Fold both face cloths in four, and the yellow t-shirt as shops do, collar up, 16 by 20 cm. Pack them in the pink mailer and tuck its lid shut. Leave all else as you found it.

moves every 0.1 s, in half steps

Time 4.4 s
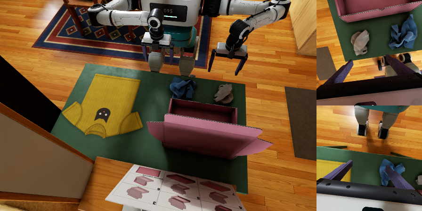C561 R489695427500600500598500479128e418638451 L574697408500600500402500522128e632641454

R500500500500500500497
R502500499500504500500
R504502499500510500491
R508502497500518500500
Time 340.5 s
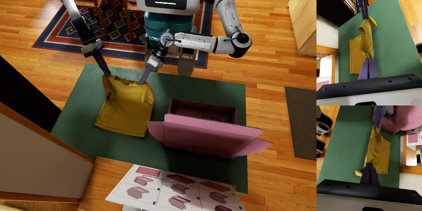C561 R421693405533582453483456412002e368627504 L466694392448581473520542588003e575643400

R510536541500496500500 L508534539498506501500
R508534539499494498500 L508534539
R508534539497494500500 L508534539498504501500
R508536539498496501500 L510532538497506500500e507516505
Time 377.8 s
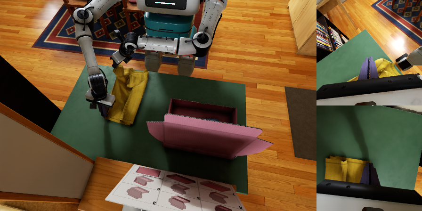C561 R414720358482598491405485526003e407631434 L427696423448582522560518578003e537644404

R509498498502502509500 L539496495483526498500
R509498498502502509500 L539498495485526497500
R506500498502500509500 L538500493486524498500
R506500498502500509500 L535500493486524498500
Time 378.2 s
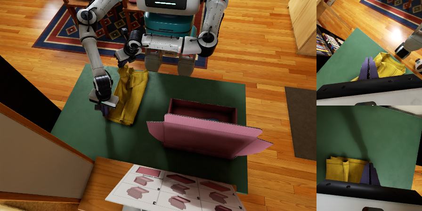C561 R416720358476597492406479527003e411631431 L435696422453586521574526563003e542642401

R506500498502502509500 L535500493486526498500e519484492
R506502498502502509500 L533504494487526500500
R506502498501502507500 L532508492487528500500
R506502498502500506500 L531512494488528502500
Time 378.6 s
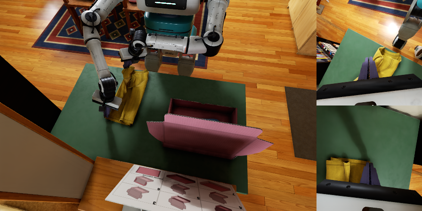C561 R417720357470595494408473528003e416632429 L443696420457588521584531544003e547640400

R504502499502500506500 L529516495488526502500
R506502498502502509500 L529520495488526502500
R506502498502502509500 L528520493488526502500
R506504498502500509500 L528522493488526502500
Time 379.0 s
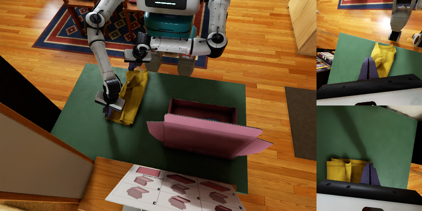C561 R419720357465594496410468528003e420633428 L449700419460589521591535523003e551642399

R504504499501500507500 L526524494487526503500
R504504499501502507500 L525524496487528503500
R504504499503502508500 L523524494488528502500
R504506499503500508500 L522528495491526502500
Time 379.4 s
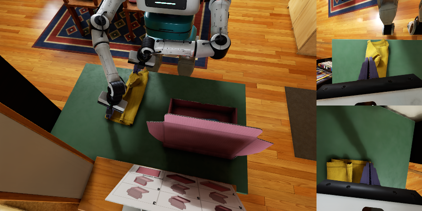C561 R420721357460592498412462528003e425635426 L455706418463590521592538500003e555644399

R503506498501500507500 L521530494491526505500
R503506498501500507500 L521532494491528505500
R504506499502502509500 L519534495490528503500e511508501
R504506499 L516534495490524503500e508506501
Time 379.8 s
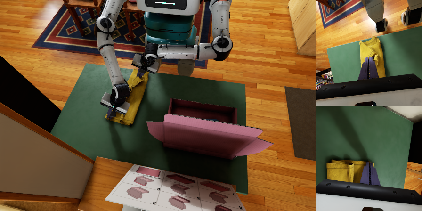C561 R421722356455589499414457528003e431637425 L459713417464591522589540478003e558647400

R503506498502500506500 L513532494491520502500
R502504499502500506500 L510524497494516502500
R502504499 L506516498497510502500
L504506499498506501500
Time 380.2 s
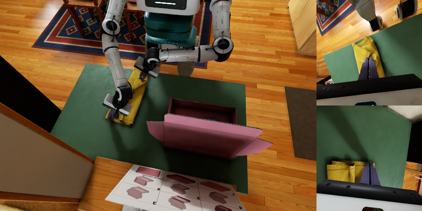C561 R421723356452588500416454528003e435640425 L461718416465591522585540466003e559649400

L502502499
hold
hold
hold
